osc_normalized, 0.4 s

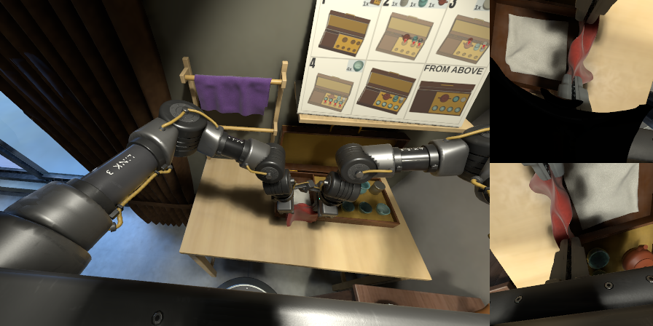R 440 -236 123, 16 0 -99, 99 -2 16, 3. L 442 -142 124, 13 -37 -92, -99 3 -15, 3. Base. Head 5 52. Camera 126 7 758, 62 5 -78, 8 -100 0

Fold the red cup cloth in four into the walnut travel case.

[0.157, 0.000, -0.066, 0.001, -0.062, 0.000, 0.92, 0.154, -0.004, -0.067, -0.041, -0.074, -0.002, 0.92, 0.000, 0.000, 0.000, 0.000, 0.000]
